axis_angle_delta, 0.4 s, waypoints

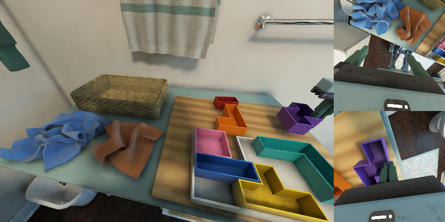R 536 -506 78, 0 0 -100, -33 -95 0, 2. L 414 264 287, 0 0 -100, 0 -100 0, 110. Base. Camera 257 0 328, 78 0 -63, 0 -100 0

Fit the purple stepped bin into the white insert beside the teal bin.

right position: -2.4 2.6 3.6; rotation: 0.00 -0.01 1.00 13.4; gripper: 0.0
left position: 0.0 0.0 0.0
base: 0.0 0.0 0.0
